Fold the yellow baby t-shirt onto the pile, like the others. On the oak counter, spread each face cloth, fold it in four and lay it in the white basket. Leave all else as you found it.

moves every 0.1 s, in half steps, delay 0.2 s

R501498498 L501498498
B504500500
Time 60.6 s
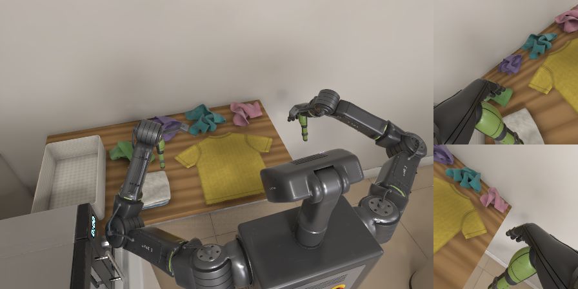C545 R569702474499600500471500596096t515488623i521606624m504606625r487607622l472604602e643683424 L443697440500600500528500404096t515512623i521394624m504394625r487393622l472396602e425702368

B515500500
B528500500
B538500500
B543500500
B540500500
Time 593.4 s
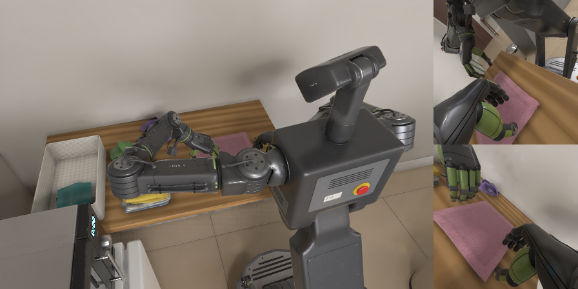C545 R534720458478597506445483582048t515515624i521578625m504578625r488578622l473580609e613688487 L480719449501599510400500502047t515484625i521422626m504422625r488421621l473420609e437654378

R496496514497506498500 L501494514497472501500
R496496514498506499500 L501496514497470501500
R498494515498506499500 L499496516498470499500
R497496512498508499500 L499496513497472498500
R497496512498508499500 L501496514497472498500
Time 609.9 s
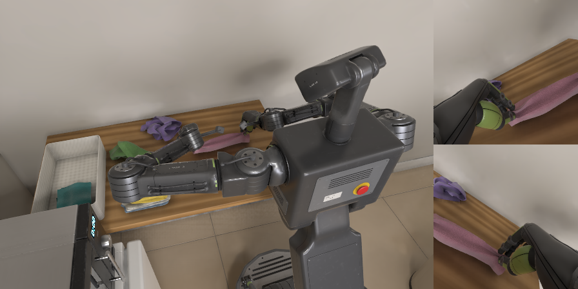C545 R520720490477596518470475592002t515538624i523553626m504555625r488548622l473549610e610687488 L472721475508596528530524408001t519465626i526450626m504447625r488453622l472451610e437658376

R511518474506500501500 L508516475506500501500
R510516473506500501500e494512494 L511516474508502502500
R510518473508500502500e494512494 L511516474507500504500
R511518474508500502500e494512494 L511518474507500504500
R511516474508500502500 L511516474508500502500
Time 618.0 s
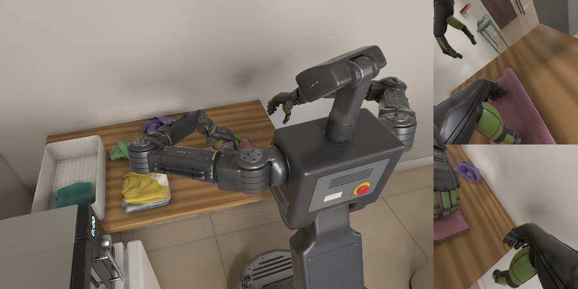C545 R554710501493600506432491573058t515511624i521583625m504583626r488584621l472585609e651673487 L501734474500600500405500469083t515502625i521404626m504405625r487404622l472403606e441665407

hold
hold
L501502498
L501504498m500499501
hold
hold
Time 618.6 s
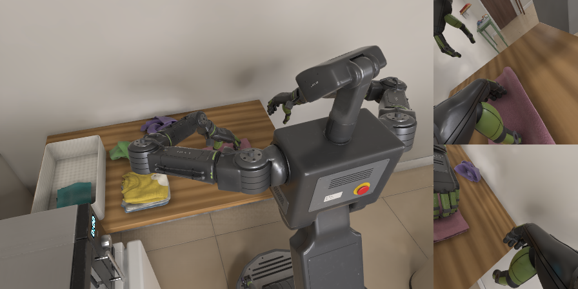C545 R554710501493600506432491573058t515511624i521583625m504583626r488584621l472585609e651673487 L500736474500600500405500469083t515503625i521404626m504404625r487404622l472403606e441666407

Lt500496500i499504500m500504500r500505500l500504502
hold
Lt500495500i500504500m500505500r500505500l500504502
L501504498t500495500i500504500m500505500r500505500l501504501
Lt500495500i500504500m500505500r500505500l501504501
Lt500495500i500504500m500505500r500505500l500505500
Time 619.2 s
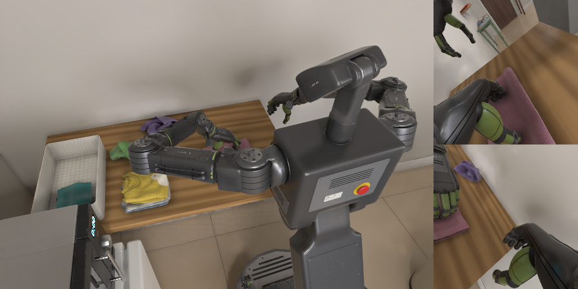C545 R554710501493600506432491573058t515511624i521583625m504583626r488584621l472585609e651673487 L501736474500600500405500469078t515500624i521407626m504407625r487409621l472407608e441666407

Lt500495500i500505500m500505500r500505500l499501500
Lt500495500i500505500m500505500r500505500l499499499
Lt500494500i500505500m500505500r500505500l499497498
Lt500494500i500505500m500505500r500505500l499497498
Lt500494500i500505500m500505500r500505500l499497498
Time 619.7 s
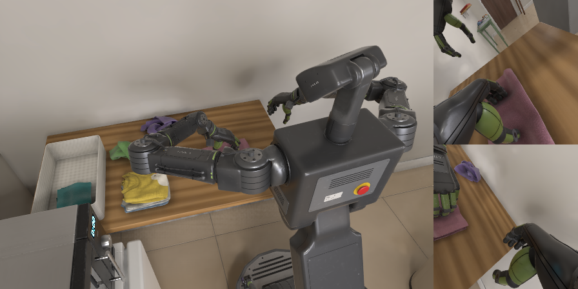C545 R554710501493600506432491573058t515511624i521583625m504583626r488584621l472585609e651673487 L501736474500600500405500469068t515495624i521412625m504412625r488416621l473417611e441666407

Lt500494500i500505500m500505500r500505500l499492498
Lt500494500i500505500m500505500r500505500
Li500505500m500505500r500505500
Lt500495500i500505500m500504500r500505500
Lt501495500i500505500m500504500r500505500
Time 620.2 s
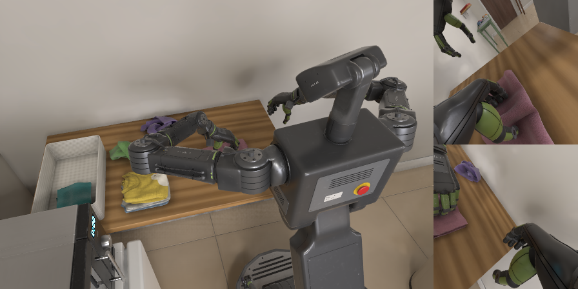C545 R554710501493600506432491573058t515511624i521583625m504583626r488584621l472585609e651673487 L501736474500600500405500469057t515490624i521417625m504418625r488423622l473414610e441666407

Li500505500m500504500r500505500
Lt501500500i500505500m500504500r500505500
Li500505500m500504500r500505500
Li500505500m500504501r500505500
Li500505500m500504501r500505500
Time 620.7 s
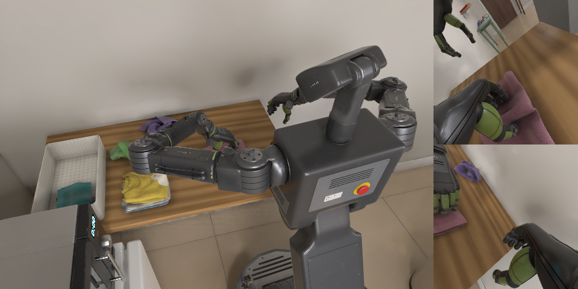C545 R554710501493600506432491573058t515511624i521583625m504583626r488584621l472585609e651673487 L501736474500600500405500469048t515486624i521423625m504424625r488430622l472410609e441666407

Li500505500m500504500r500505500
Li500505500m500505500r500505500
Li500506500m500505500r500505500
Li500506500m500505500r500505500
Li500506500m500505500r500505500
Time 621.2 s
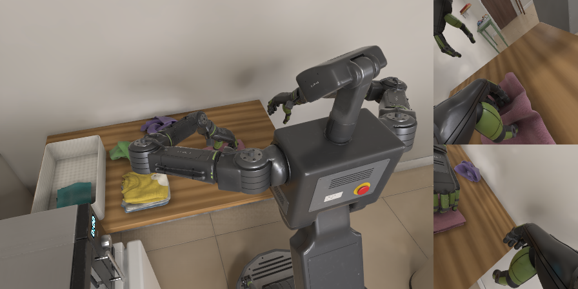C545 R554710501493600506432491573058t515511624i521583625m504583626r488584621l472585609e651673487 L501736475500600500405500469043t515487624i521429626m504430625r488439622l472410609e441666407

Li500507499m500505500r500506500
Li500507499m500505500r500506500
Li500506500m500505500r500506500
Li500505500m500505500r500506499
Li500506500m500505500
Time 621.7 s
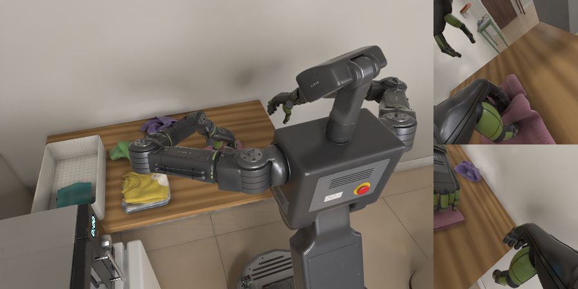C545 R554710501493600506432491573058t515511624i521583625m504583626r488584621l472585609e651673487 L501736475500600500405500469035t515487624i521437625m504437625r488447622l472410609e441666407

Li500507499m500505500
Lt500499500i500506499m500505500
Li500506499m500505500r500501500
Li500505500m500505500
Li500505500m500505500
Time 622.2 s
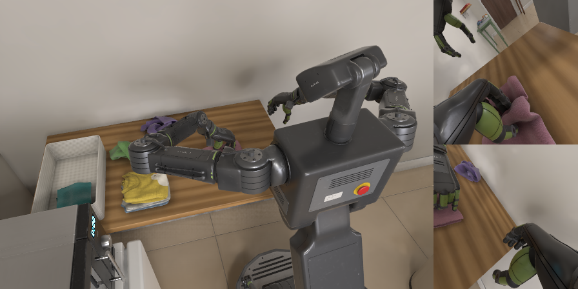C545 R554710501493600506432491573058t515511624i521583625m504583626r488584621l472585609e651673487 L501736475500600500405500469028t515488624i521445625m504445625r488452621l472410609e441666407

Li500505499m500505500
Lt500494500i500503499m500501499
Lt501486499i499505498m500502498
Lt501478497i499508497m501504498l500501500
Lt502475496i499511496m501506498
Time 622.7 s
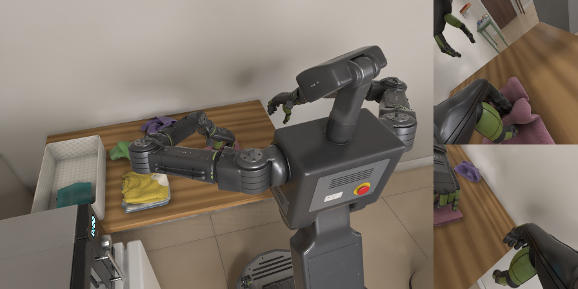C545 R554710501493600506432491573058t515511624i521583625m504583626r488584621l472585609e651673487 L501736475500600500405500469022t515488624i521451625m504450626r488453621l472410609e441666407

Lt501478495i499511495m501506498l500501500
Lt501479495i498511495m500507498l500502501
hold
hold
Lt502479495m501507497l501499500
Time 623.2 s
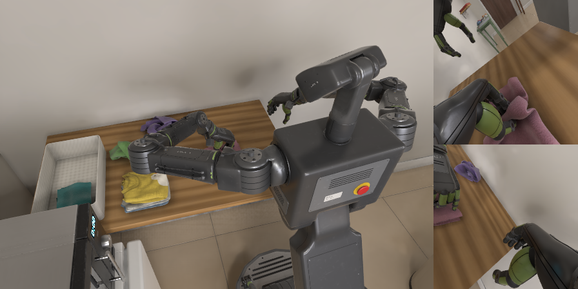C545 R554710501493600506432491573058t515511624i521583625m504583626r488584621l472585609e651673487 L500736475500600500405500469010t516478624i520453624m504452625r487453622l472411609e441666407

hold
hold
Lt502478495
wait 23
L502494497
L504482498
L504476498
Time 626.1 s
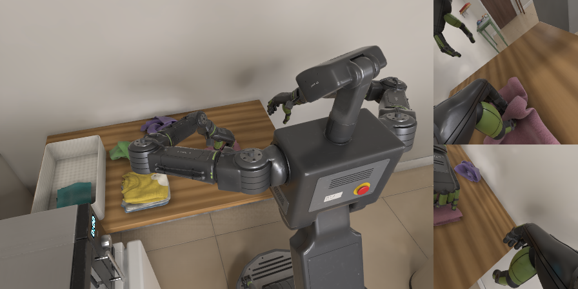C545 R554710501493600506432491573058t515511624i521583625m504583626r488584621l472585609e651673487 L500735474500600500405500470009t515477624i517453624m504452625r488453622l472412610e441666407

L503472499
L504470500
L506470499
L506472499
L504472500
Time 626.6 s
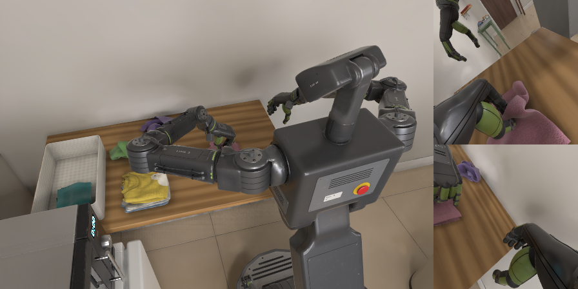C545 R554710501493600506432491573058t515511624i521583625m504583626r488584621l472585609e651673487 L501729475500600500405500470009t515477624i517453624m504452625r487453622l472412610e441664406

L503472502
L504474500
L504474500e501484506
L504472500
L506472501
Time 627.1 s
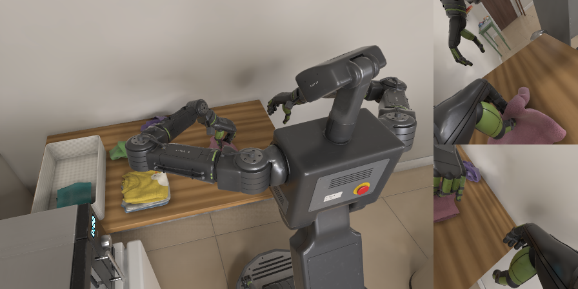C545 R554710501493600506432491573058t515511624i521583625m504583626r488584621l472585609e651673487 L502722475500600500405500470009t515476624i517453624m504452625r487453622l472412610e441662406

L506474501
L506474501
L506472501
L506472501
L507474500
